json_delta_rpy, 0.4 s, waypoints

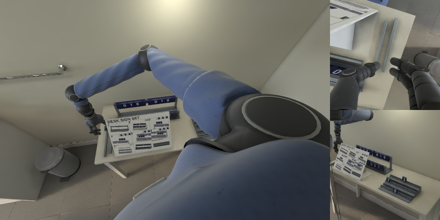R 760 -5 125, 0 0 -100, 34 94 0, 24, tips 0 -24 177, 15 23 178, -15 23 178. Base. Head -41 52. Camera 116 -53 953, 46 -40 -79, -65 -76 0

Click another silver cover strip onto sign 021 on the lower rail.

{"arm": {"position": {"x": -23.4, "y": 29.8, "z": -57.3}, "rotation": {"roll": 0.4, "pitch": -0.5, "yaw": -9.0}, "thumb": {"thumb_x": 0.0, "thumb_y": -0.1, "thumb_z": 0.0}, "index": {"index_x": 0.0, "index_y": 0.2, "index_z": -0.5}, "middle": {"middle_x": 0.0, "middle_y": 0.4, "middle_z": 0.2}}, "base": {"forward": 0.0, "left": 0.1, "turn_left": 0.0}, "head": {"pan": 0.2, "tilt": 0.0}}
